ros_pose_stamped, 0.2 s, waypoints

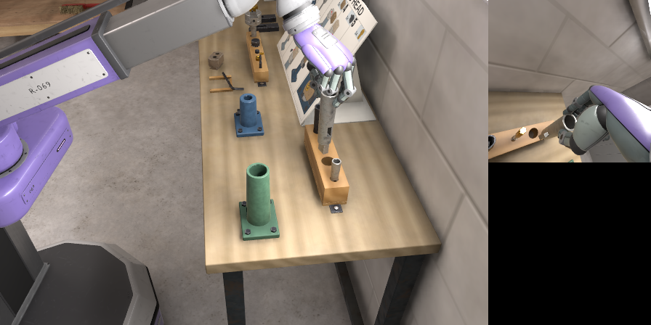R 769 57 225, 0 -1 -100, 85 -53 0, 25, tips 15 27 122, 24 66 123, 6 67 123, -8 29 68, -16 30 59. Camera 721 -673 705, -12 74 -67, 99 13 -3
pose: {position: {x: 0.7689, y: 0.0567, z: 0.2247}, orientation: {x: 0.874, y: 0.485, z: -0.003, w: 0.002}}
gripper: {position: 0.0247}
thumb: {thumb_x: 0.0151, thumb_y: 0.0269, thumb_z: 0.1219}
index: {index_x: 0.0237, index_y: 0.0661, index_z: 0.1233}
middle: {middle_x: 0.0063, middle_y: 0.0671, middle_z: 0.1225}
ring: {ring_x: -0.0080, ring_y: 0.0286, ring_z: 0.0680}
little: {little_x: -0.0164, little_y: 0.0300, little_z: 0.0590}

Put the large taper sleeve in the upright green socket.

pose: {position: {x: 0.7550, y: 0.0421, z: 0.2365}, orientation: {x: 0.826, y: 0.563, z: 0.002, w: 0.000}}
gripper: {position: 0.0102}
thumb: {thumb_x: 0.0176, thumb_y: 0.0442, thumb_z: 0.1161}
index: {index_x: 0.0221, index_y: 0.0556, index_z: 0.1211}
middle: {middle_x: 0.0061, middle_y: 0.0599, middle_z: 0.1199}
ring: {ring_x: -0.0080, ring_y: 0.0286, ring_z: 0.0640}
little: {little_x: -0.0164, little_y: 0.0310, little_z: 0.0580}
